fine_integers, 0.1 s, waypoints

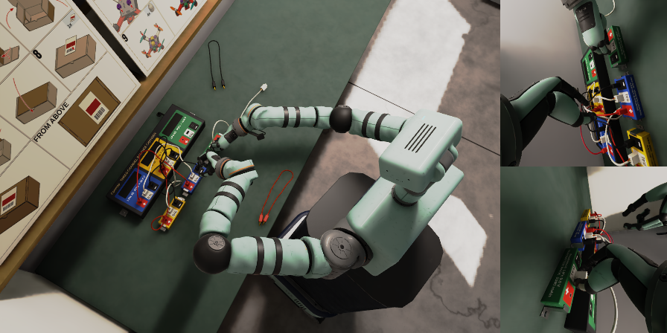R 587 132 39, 54 22 -81, -13 98 18, 5, tips 10 28 103, 14 52 106, 6 38 53. L 521 260 142, 32 56 -77, -87 49 0, 8, tips 13 -24 105, 13 -54 105, 5 -37 62. Base. Camera 156 547 1333, 20 -32 -93, -72 -69 8
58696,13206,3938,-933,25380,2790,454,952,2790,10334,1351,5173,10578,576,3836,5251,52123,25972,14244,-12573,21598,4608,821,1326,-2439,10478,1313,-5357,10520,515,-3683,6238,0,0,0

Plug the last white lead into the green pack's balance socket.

58834,13061,3538,-1011,25383,2689,0,1352,3190,10234,1351,4473,10378,572,3737,5328,52208,25946,14176,-12503,21617,4577,805,1313,-2451,10476,1294,-5439,10500,507,-3688,6253,-8,0,5
